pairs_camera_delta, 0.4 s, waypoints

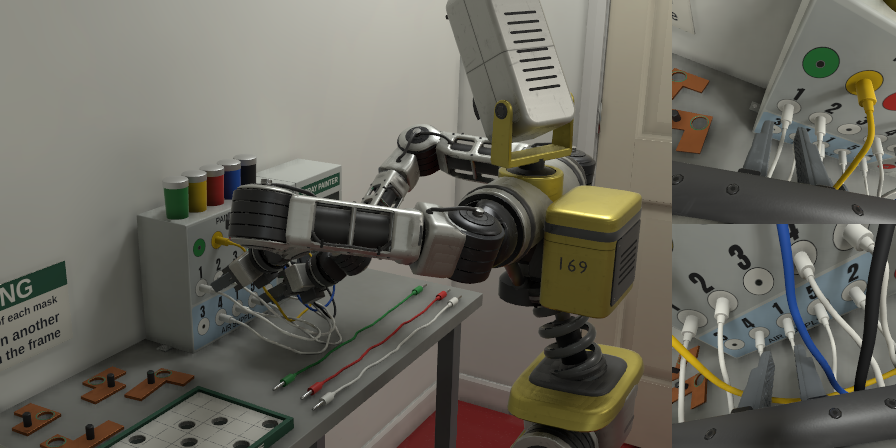R -128 144 1731, -75 42 51, 56 -1 83, 23. L -208 105 1634, -65 39 65, 50 -43 76, 24. Base. Camera 756, 0 -95 -31

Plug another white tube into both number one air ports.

R: position x=+100 y=-44 z=-48 rotation rx=+0.3 ry=+10.1 rz=+2.6 | L: position x=+43 y=+2 z=-43 rotation rx=-0.8 ry=-11.1 rz=-3.2 | base forward=+0 left=+0 turn_left=+0.0
